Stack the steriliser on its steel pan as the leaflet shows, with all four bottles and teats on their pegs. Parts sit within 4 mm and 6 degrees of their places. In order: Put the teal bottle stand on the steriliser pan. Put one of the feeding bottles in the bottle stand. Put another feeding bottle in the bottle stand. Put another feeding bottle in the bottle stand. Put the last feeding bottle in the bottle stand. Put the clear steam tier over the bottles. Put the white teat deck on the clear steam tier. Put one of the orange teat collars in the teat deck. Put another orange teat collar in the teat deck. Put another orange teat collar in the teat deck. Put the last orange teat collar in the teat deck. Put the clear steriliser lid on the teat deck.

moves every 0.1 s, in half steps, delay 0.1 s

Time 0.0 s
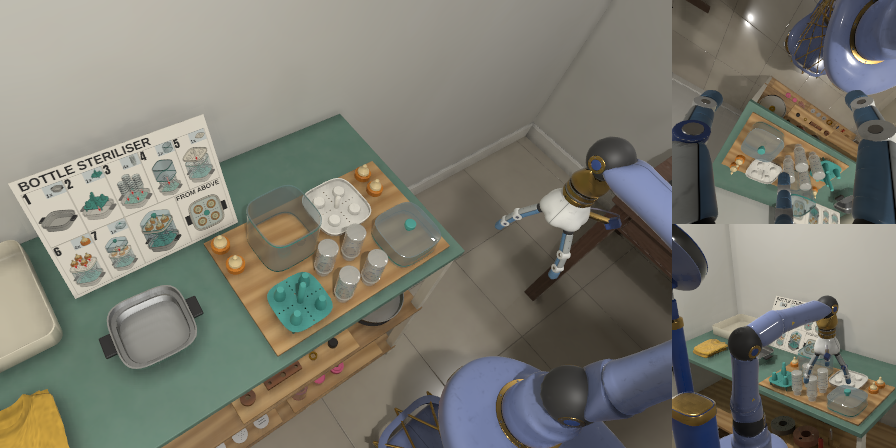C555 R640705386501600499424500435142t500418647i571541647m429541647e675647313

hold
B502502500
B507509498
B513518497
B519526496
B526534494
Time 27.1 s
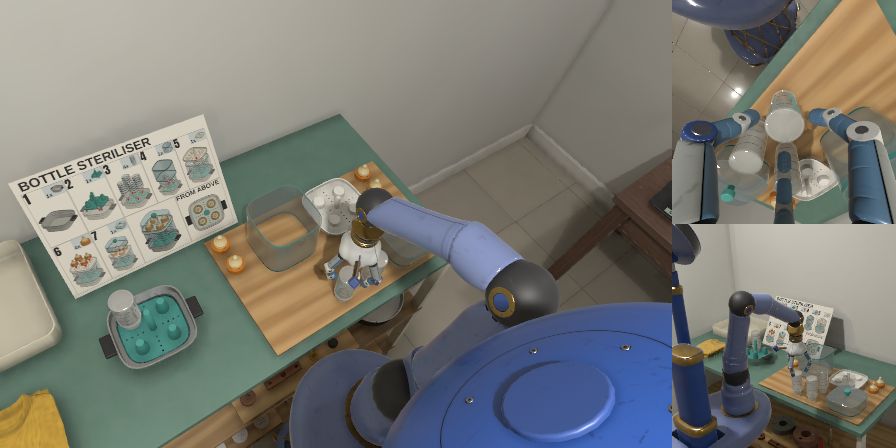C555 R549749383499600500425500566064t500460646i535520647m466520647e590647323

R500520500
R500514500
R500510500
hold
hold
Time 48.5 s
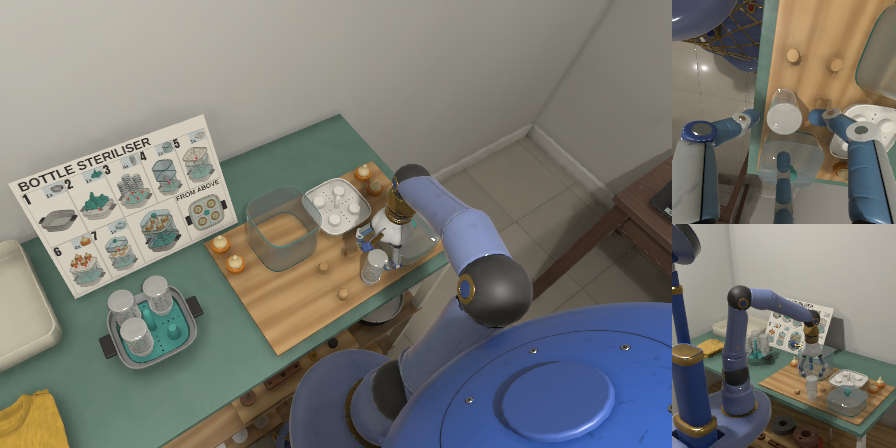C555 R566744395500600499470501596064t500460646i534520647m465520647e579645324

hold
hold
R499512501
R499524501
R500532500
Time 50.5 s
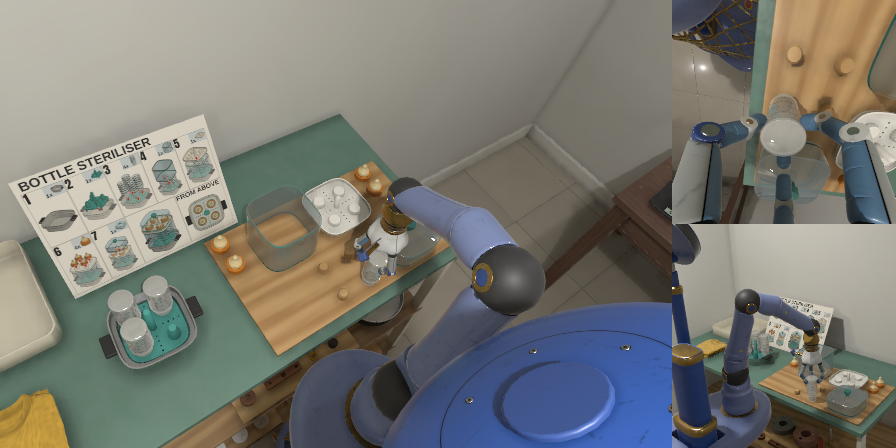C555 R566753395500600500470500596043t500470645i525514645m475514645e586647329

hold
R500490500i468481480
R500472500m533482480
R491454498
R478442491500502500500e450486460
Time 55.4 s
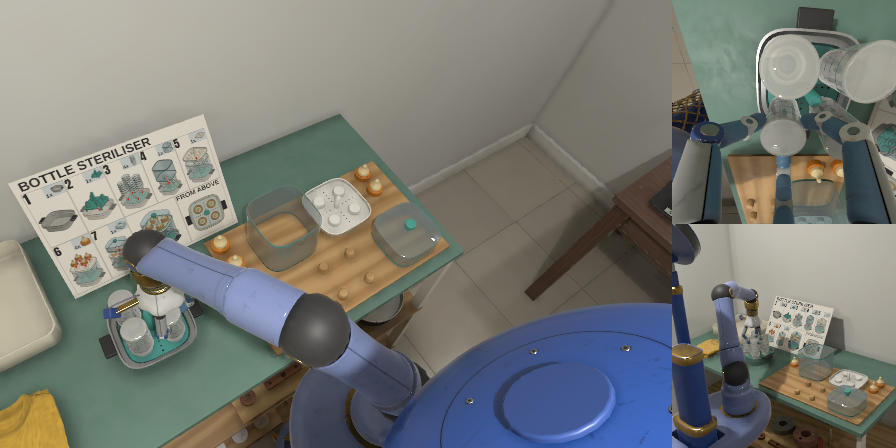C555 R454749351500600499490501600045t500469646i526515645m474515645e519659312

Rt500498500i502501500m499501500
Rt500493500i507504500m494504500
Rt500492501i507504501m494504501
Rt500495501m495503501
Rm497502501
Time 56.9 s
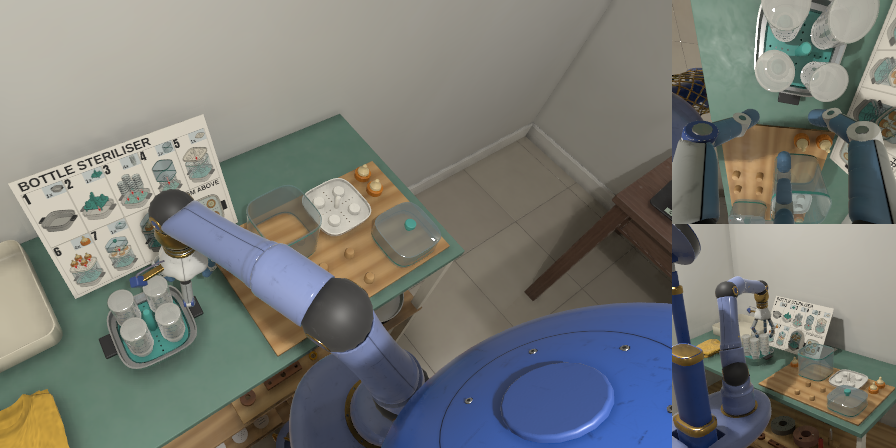C555 R465736366500600500476500597063t500460647i534520646m466520646e527654317

R569496585501468499500
R567496584500468500500
R570496584501466501500
R570496584503466500500
R568496583501468499500
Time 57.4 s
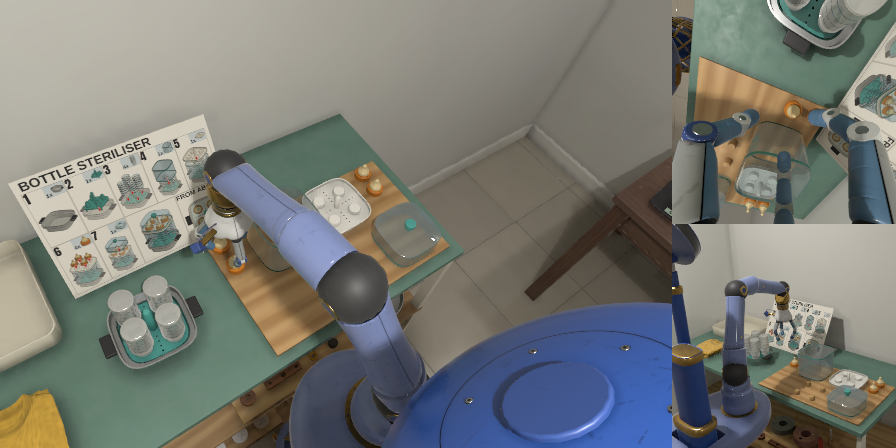C555 R483736388500600500449500586063t500460647i534520646m466520646e533653326

R567498584501468499500
R567498584503470500500
R569498585503474500500
R559500575501478499500e495516541
R550508561501482499500
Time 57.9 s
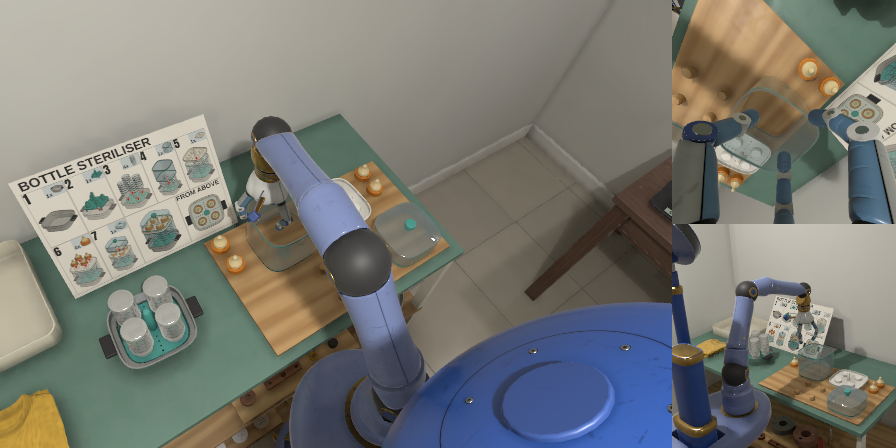C555 R499735408500600500429500570063t500460647i534520646m466520646e534655337

R535514542501488499500
R523516526501494501500
R511516515
R503514505
R500508500
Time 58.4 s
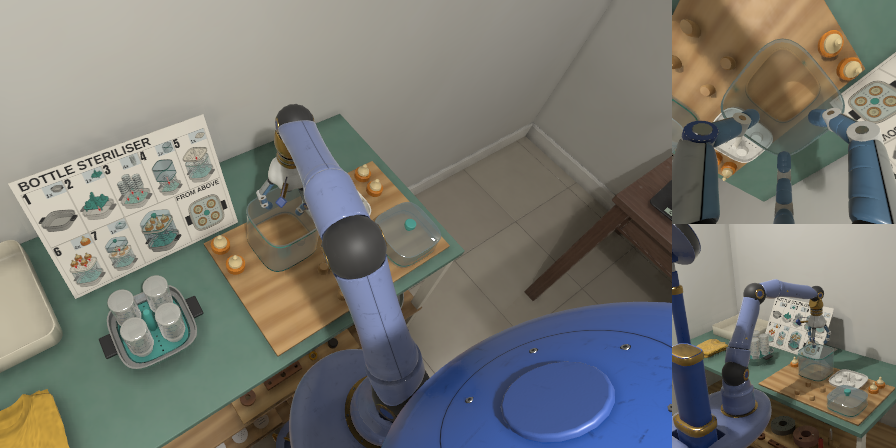C555 R509738421499600500421499561063t500460647i534520646m466520646e534658344

hold
R500500500
hold
hold
Rt500496501i504502501m496502501
Rt500478502i519511502m481511502
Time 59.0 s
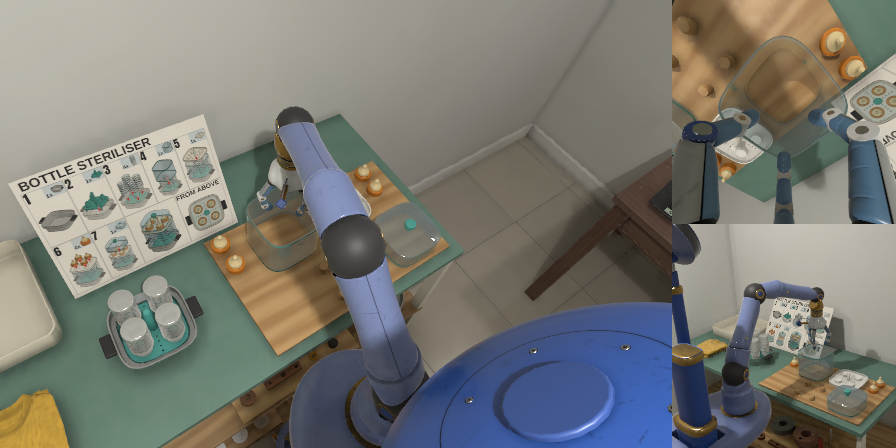C555 R509739421500600501421499561063t500460647i534520646m466520646e533658345

Rt500454496i540523496m460523496
Rt500444483i551530484m449530484
Rt500456479i542524480m458524480
Rt500476484
hold
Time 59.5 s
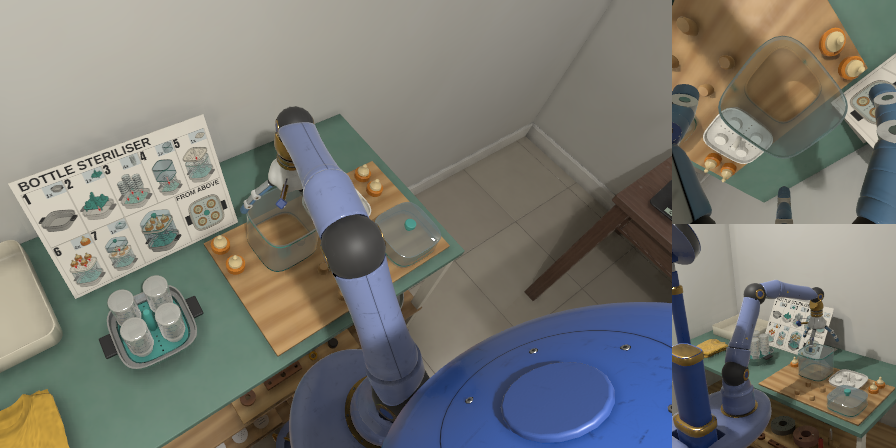C555 R509739421500600501421499561142t500401635i590552634m410552634e533658345

hold
Rt500494494
hold
R500502500
R501516499499500499500
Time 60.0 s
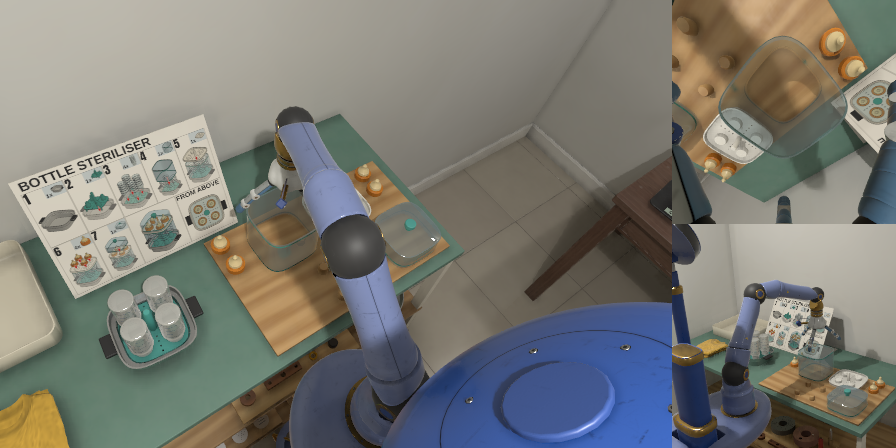C555 R509739421500600501421499561142t500391627i595555629m405555629e533658345

R500532497
R499544499
R500548500
R501540501
R500528500
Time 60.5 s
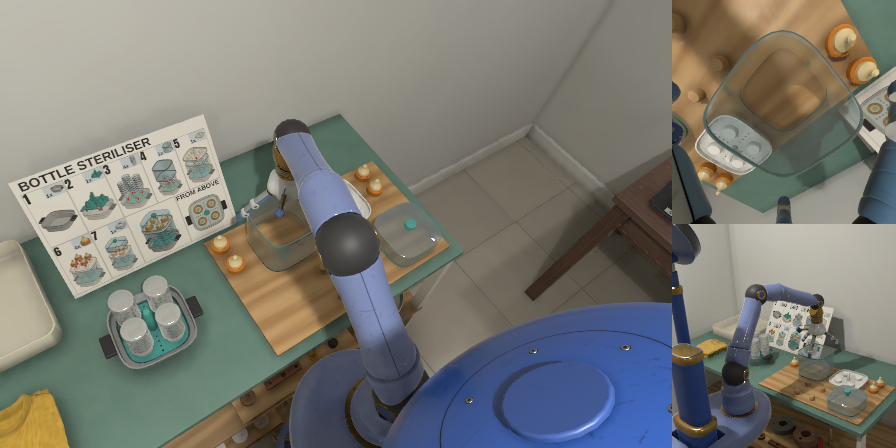C555 R509749421500600500421500561142t500391627i595555629m405555629e532660346

R500520500
R500512500
hold
hold
hold
Rt500505505i495497504m505497504
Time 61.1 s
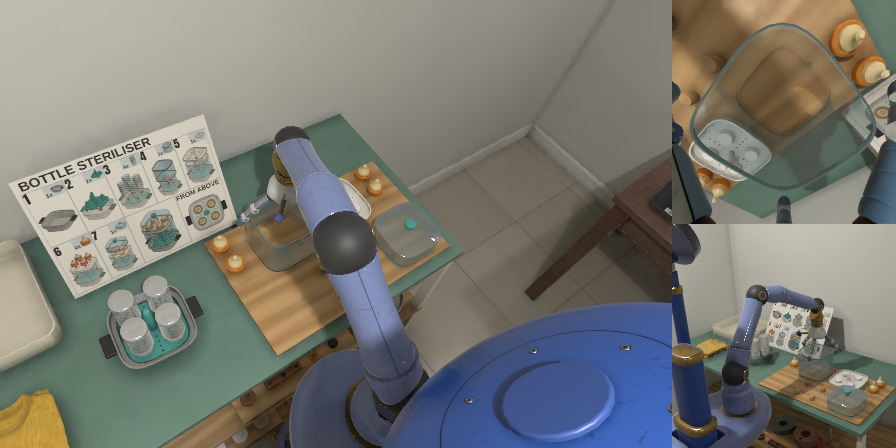C555 R509753421500600500421500561142t500391627i595555629m405555629e531661347

Rt500511509i489494507m511494507
Rt500511509i489494508m511494508
Rt500512508i490494507m510494507
Rt500513509i490494508m510494508
Rt500512507i489494508m511494508
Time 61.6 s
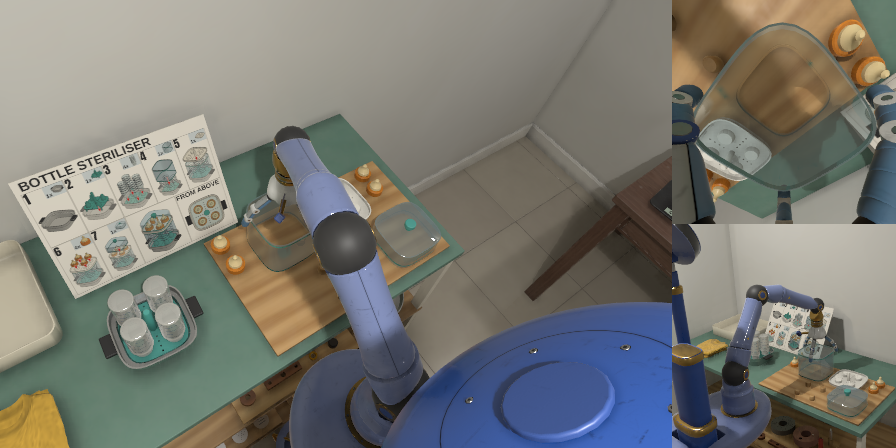C555 R509753421500600500421500561142t500404638i584548637m416549637e531661347

Rt500499499i499500500m502499501
Rt500509503i485491506m514491506
Rt500522507i469482510m531482510
Rt500533509i457475510m543475509
R500492500
R497474497i458477510
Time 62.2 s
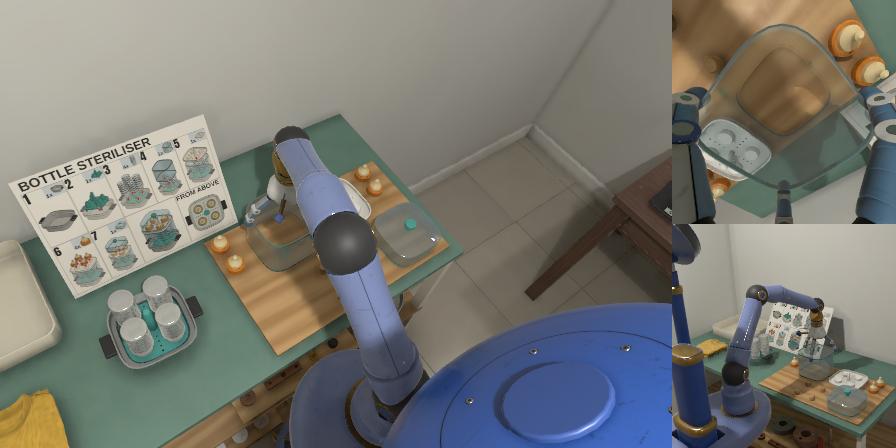C555 R509753421500600500421500561142t500409640i579545640m421545641e531661347

R489448488m541475509
R477426474
R462416461500502500500
R450418450
R439422443499502499500e498486458
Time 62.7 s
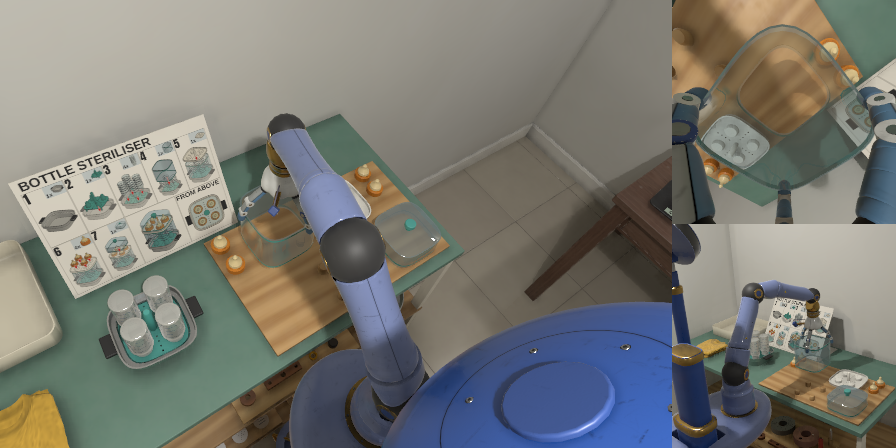C555 R505739416500600500421500562142t500410641i578545640m422546640e533657342

R433428437499504499500
R430436432
R430442432499504501500
R428446430
R425452428499502501500
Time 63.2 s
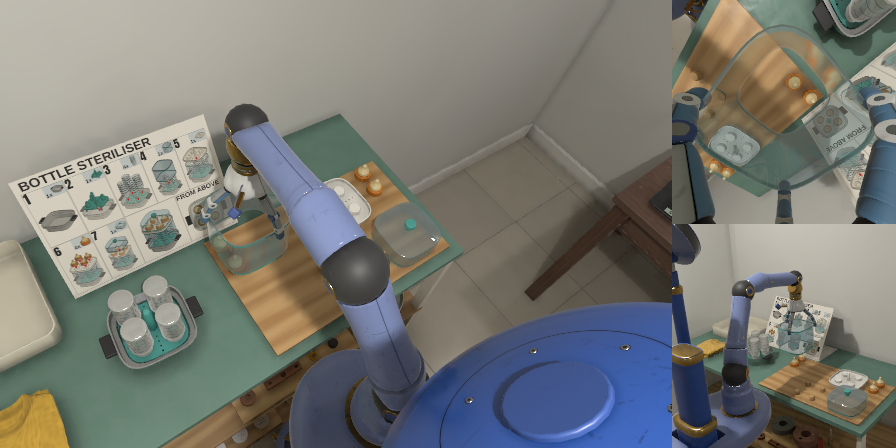C555 R487721400501600501423500564142t500410641i578545640m422546640e533653332

R422458425499504501500
R421466424m540474510
R419476422499502499500
R416484423499504499500
R416492423e458522478
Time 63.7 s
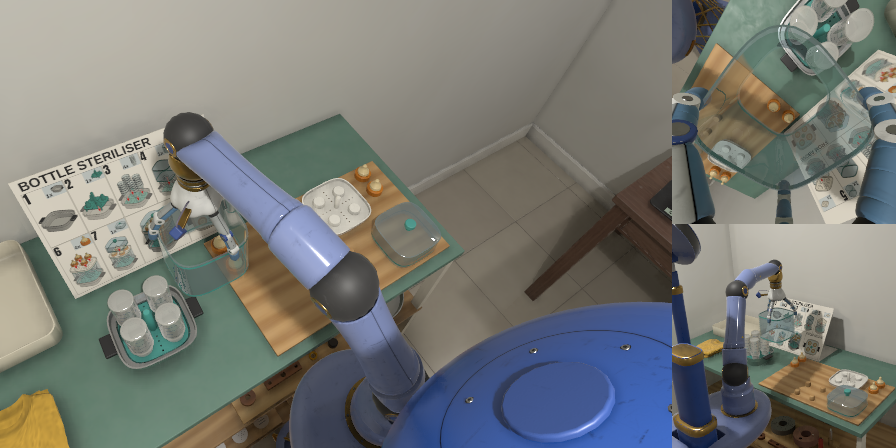C555 R467711380501600500425500567142t500410641i578545640m422545640e528655326

R416496420499502501500e455524476
R424502426499502501500e458526481
R433508437e464526486
R454514456e474520490
R472518472
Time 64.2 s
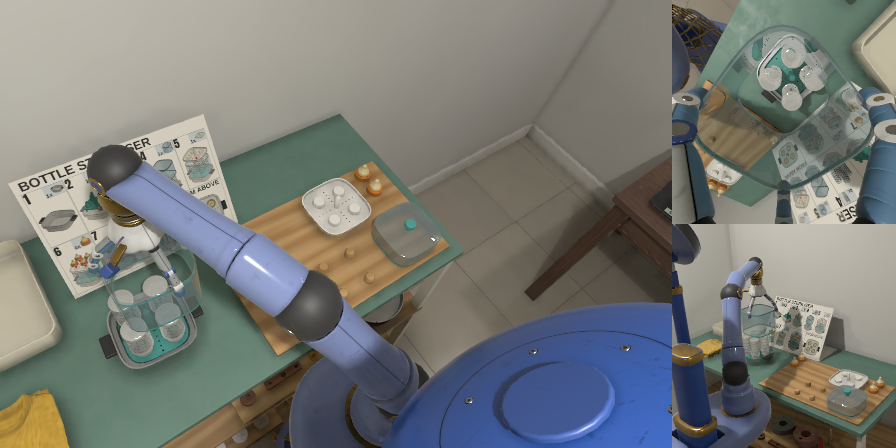C555 R446711360501600500427501569142t500410641i578545641m422545640e517661321

R486518485
R496512496
R500506500
R500502500
Rt500531509i459478510
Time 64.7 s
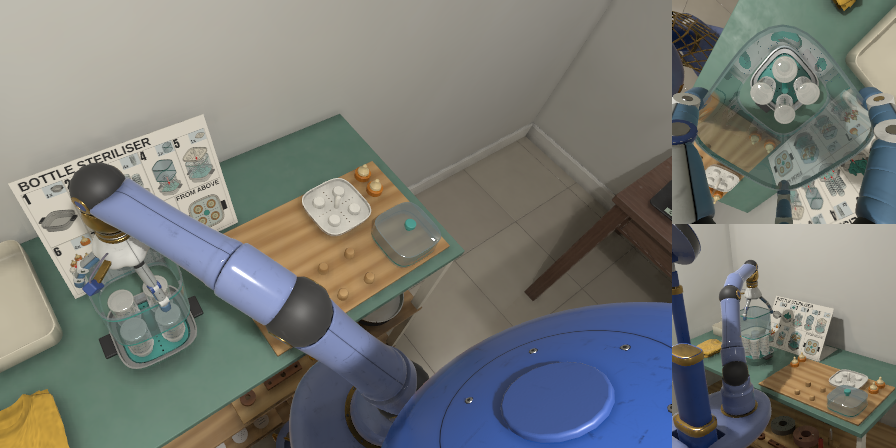C555 R442715356501600500427501568142t500410641i578545641m422545640e514663320

hold
hold
R499514499501502501500
R497534497
R498552496499502501500
